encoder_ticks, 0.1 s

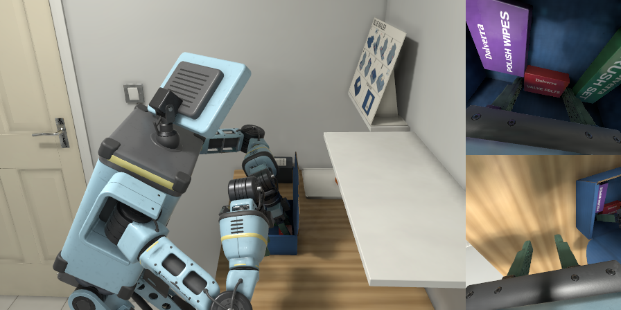R joints 86 32 -46 135 70 -115 85, 404 -122 136, 25 18 -95, 1 98 19, 40. L joints 108 38 -94 124 52 -85 89, 478 126 24, 42 0 -91, 0 100 0, 72. Torso joints 383. Base. Camera 414 -1124 865, -8 91 -41, 100 7 -4
3029,2410,1522,3588,2842,740,3013,40,3277,2476,980,3458,2641,1080,3059,72,383,0,0,2048

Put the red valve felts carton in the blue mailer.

3029,2410,1522,3588,2842,740,3013,40,3279,2477,982,3461,2644,1078,3059,72,383,0,0,2048
